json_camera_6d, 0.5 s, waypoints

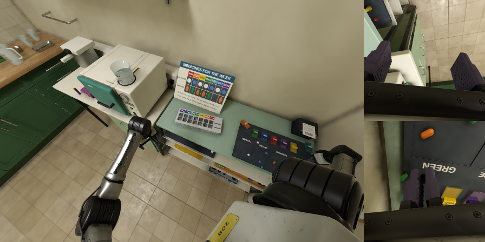R 803 253 746, 1 50 86, -100 -5 4, 8. L -180 107 675, 0 50 87, -74 58 -34, 94. Base. Camera 1714, 0 -50 -87
{"right": {"position": [0.803, 0.253, 0.746], "rotation": [-0.067, 0.863, -0.501, -0.998, -0.054, 0.040], "gripper": 0.008}, "left": {"position": [-0.180, 0.107, 0.675], "rotation": [0.671, 0.641, -0.372, -0.741, 0.581, -0.336], "gripper": 0.094}, "base": [0.000, 0.000, 0.000]}

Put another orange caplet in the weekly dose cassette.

{"right": {"position": [0.636, 0.158, 0.784], "rotation": [0.230, 0.840, -0.492, -0.973, 0.203, -0.109], "gripper": 0.000}, "left": {"position": [-0.181, 0.107, 0.675], "rotation": [0.671, 0.642, -0.371, -0.741, 0.581, -0.336], "gripper": 0.094}, "base": [0.000, 0.000, 0.000]}
